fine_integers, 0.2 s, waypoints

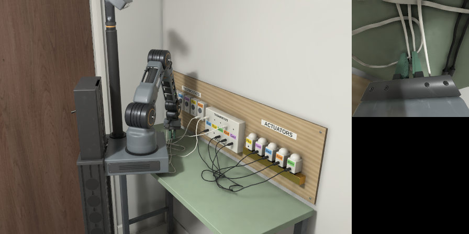R 237 349 18, -1 -6 -100, -98 18 0, 12. Base. Camera 69 -1516 837, 9 93 -35, 99 -10 0
23701,34875,1836,19832,-23778,572,1151,0,0,0

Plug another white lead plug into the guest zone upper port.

24178,34480,14716,19804,-23931,542,0,-14,0,-2
